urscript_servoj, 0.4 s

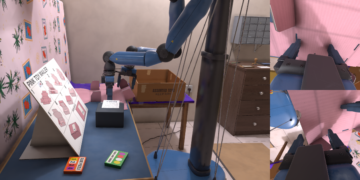R joints -16 -10 108 -3 -89 -74, 392 -136 44, 16 0 -99, 99 -1 16, 84. L joints -29 22 65 0 -87 29, 505 -20 24, 1 0 -100, 0 -100 0, 93. Torso joints 756. Base. Camera 593 1256 467, -18 -94 -30, -98 18 3
servoj([-0.2802, -0.1786, 1.8857, -0.0475, -1.5576, -1.2840]) # right
rq_move(27) # right
servoj([-0.5052, 0.3912, 1.1268, -0.0020, -1.5149, 0.5050]) # left
rq_move(2) # left
set_torso([0.756])
set_base([0.000, 0.000, 0.0000])

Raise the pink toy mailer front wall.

servoj([-0.2446, -0.0900, 1.8518, -0.0235, -1.6550, -1.3212]) # right
rq_move(92) # right
servoj([-0.5033, 0.4002, 1.0638, -0.0014, -1.4655, 0.4990]) # left
rq_move(1) # left
set_torso([0.755])
set_base([0.000, 0.000, -0.0001])
